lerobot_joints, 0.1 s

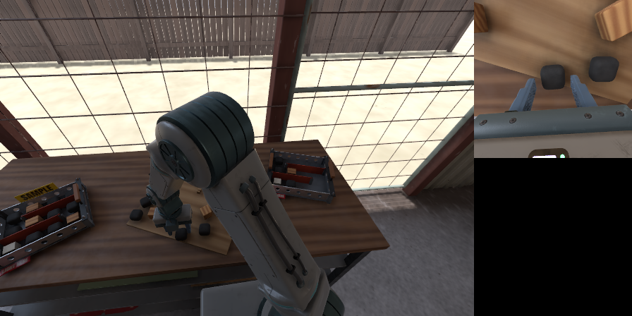R joints -47 28 -3 121 3 32 42, 362 296 914, 0 0 -100, 0 -100 0, 54. Torso joints 547. Base. Camera 6 139 1565, 73 -10 -68, -13 -99 0
{"j1.pos": -46.8, "j2.pos": 27.6, "j3.pos": -2.9, "j4.pos": 121.1, "j5.pos": 2.8, "j6.pos": 31.6, "j7.pos": 41.9, "grip.pos": 49, "t1.pos": 547.5, "forward.pos": 0.0, "left.pos": 0.0, "turn_left.pos": 0.0}

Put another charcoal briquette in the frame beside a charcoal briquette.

{"j1.pos": -46.7, "j2.pos": 29.1, "j3.pos": -2.7, "j4.pos": 121.3, "j5.pos": 2.9, "j6.pos": 29.9, "j7.pos": 41.8, "grip.pos": 49, "t1.pos": 547.5, "forward.pos": 0.1, "left.pos": 0.0, "turn_left.pos": 0.0}
